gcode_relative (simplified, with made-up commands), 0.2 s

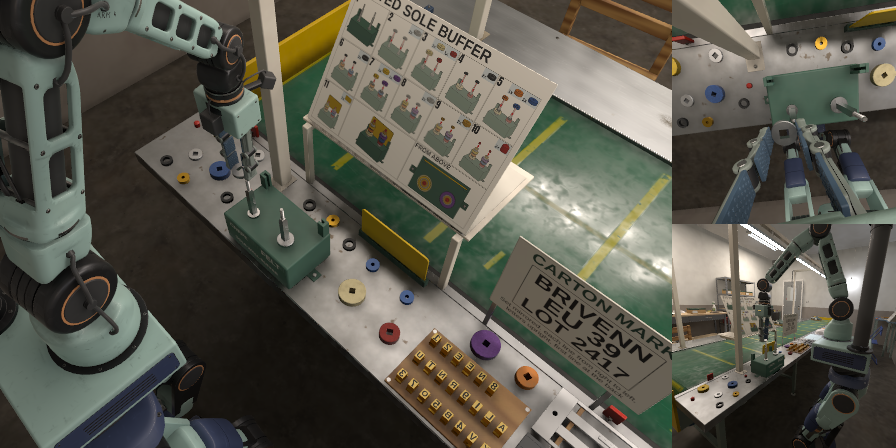R 401 127 233, 1 1 -100, 14 -99 -1, 34. Base. Camera 36 -508 1060, 40 41 -82, 72 -70 0

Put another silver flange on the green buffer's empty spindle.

G91 G1 X-1.3 Y-12.9 Z0.9 A0.2 B0.2 C0.3 S24.3
